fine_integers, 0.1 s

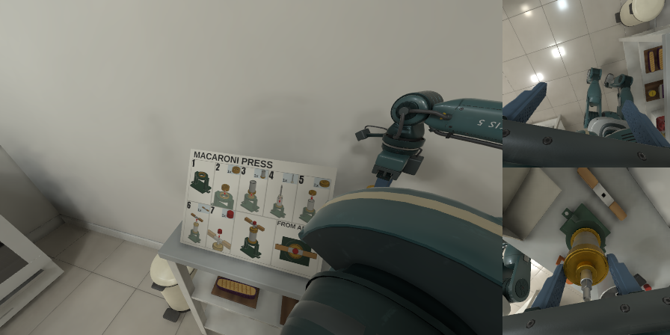R 93 -535 206, -6 1 -100, -6 -100 0, 59. L 323 263 416, 0 0 -100, 0 -100 0, 110. Base. Head -45 32. Camera 93 -63 491, 60 -60 -53, -71 -71 0
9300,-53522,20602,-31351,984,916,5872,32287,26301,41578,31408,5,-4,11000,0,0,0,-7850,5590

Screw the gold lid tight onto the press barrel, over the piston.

9308,-53525,20602,-31358,847,916,6872,32294,26301,41575,31409,5,-5,11000,-16,-2,-1,-7845,5589
